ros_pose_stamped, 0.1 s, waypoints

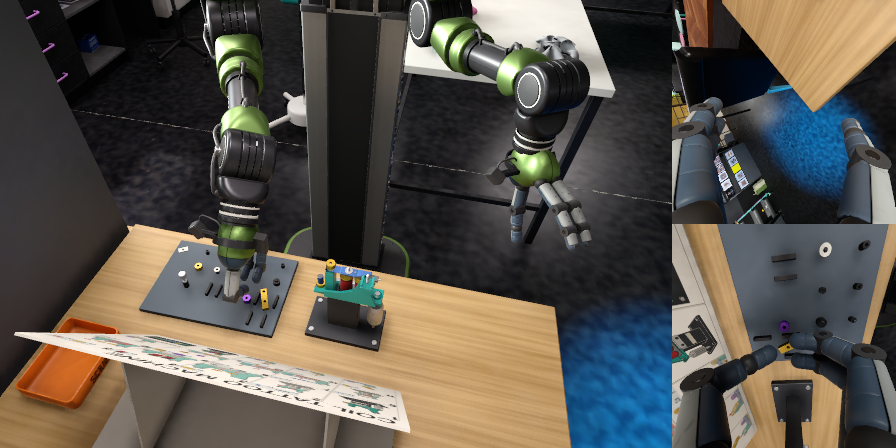R 539 -71 909, 4 0 -100, -100 3 -4, 12, tips 0 -15 130, 12 14 130, -12 14 131. L 413 403 1009, 61 33 -72, -63 -34 -70, 126, tips 0 75 145, 12 -74 147, -12 -74 147. Base. Camera 952 165 1533, -68 -13 -72, -20 98 1
right_pose: {position: {x: 0.5391, y: -0.0710, z: 0.9091}, orientation: {x: -0.696, y: 0.717, z: -0.015, w: 0.013}}
right_gripper: {position: 0.0119}
right_thumb: {thumb_x: 0.0000, thumb_y: -0.0153, thumb_z: 0.1297}
right_index: {index_x: 0.0115, index_y: 0.0137, index_z: 0.1304}
right_middle: {middle_x: -0.0115, middle_y: 0.0137, middle_z: 0.1308}
left_pose: {position: {x: 0.4127, y: 0.4035, z: 1.0087}, orientation: {x: -0.797, y: 0.474, z: -0.191, w: 0.323}}
left_gripper: {position: 0.1261}
left_thumb: {thumb_x: 0.0000, thumb_y: 0.0752, thumb_z: 0.1454}
left_index: {index_x: 0.0115, index_y: -0.0740, index_z: 0.1465}
left_middle: {middle_x: -0.0115, middle_y: -0.0740, middle_z: 0.1465}
base: {forward: 0.0000, left: 0.0000, turn_left: 0.000}

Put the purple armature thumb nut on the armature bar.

right_pose: {position: {x: 0.5381, y: -0.0846, z: 0.8917}, orientation: {x: -0.714, y: 0.700, z: -0.019, w: 0.016}}
right_gripper: {position: 0.0111}
right_thumb: {thumb_x: 0.0000, thumb_y: -0.0154, thumb_z: 0.1297}
right_index: {index_x: 0.0115, index_y: 0.0134, index_z: 0.1309}
right_middle: {middle_x: -0.0115, middle_y: 0.0139, middle_z: 0.1311}
left_pose: {position: {x: 0.4129, y: 0.4042, z: 1.0083}, orientation: {x: -0.796, y: 0.475, z: -0.189, w: 0.322}}
left_index: {index_x: 0.0115, index_y: -0.0741, index_z: 0.1465}
left_middle: {middle_x: -0.0115, middle_y: -0.0741, middle_z: 0.1465}
base: {forward: 0.0000, left: -0.0002, turn_left: 0.000}
